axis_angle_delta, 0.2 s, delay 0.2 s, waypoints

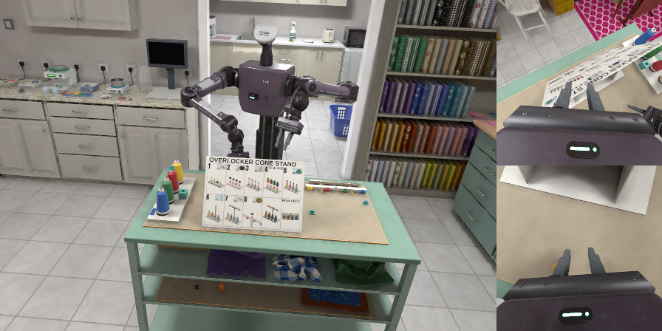R 483 49 883, 38 32 -87, 64 -77 0, 33. L 607 293 1155, 56 -14 -82, -25 -97 0, 29. Base. Camera 2002 707 1808, -82 -33 -46, -39 92 4

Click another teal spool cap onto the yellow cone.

right position: 0.0 0.0 0.0; rotation: 0.39 0.04 -0.92 0.3
left rotation: 0.14 0.19 -0.97 0.4
base: -7.2 7.8 12.4
